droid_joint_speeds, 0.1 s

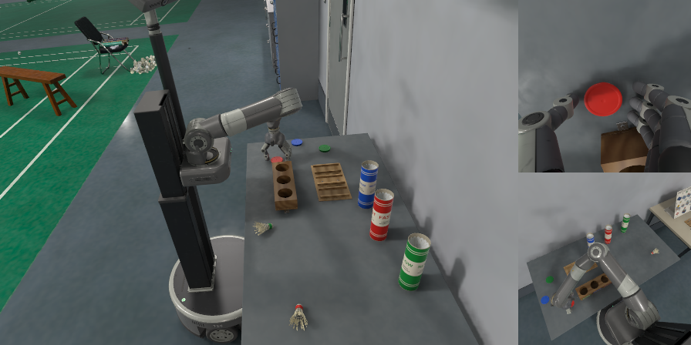R joints -1 73 60 112 113 -67 -36, 381 368 24, 3 -1 -100, 95 -30 3, 90, tips 0 -58 176, 30 56 178, 0 56 178, -30 56 178. Torso joints 776. Base. Camera 351 -1265 1133, -4 81 -59, 100 -2 -9

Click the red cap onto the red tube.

[-0.01, 0.00, 0.00, 0.00, 0.01, -0.01, -0.03, 0.41, 0.000, 0.000, 0.000, 0.000, 0.000, 0.000, 0.000, 0.000, 0.000, 0.000, 0.000, 0.000, -0.001, 0.000, 0.000, 0.00]
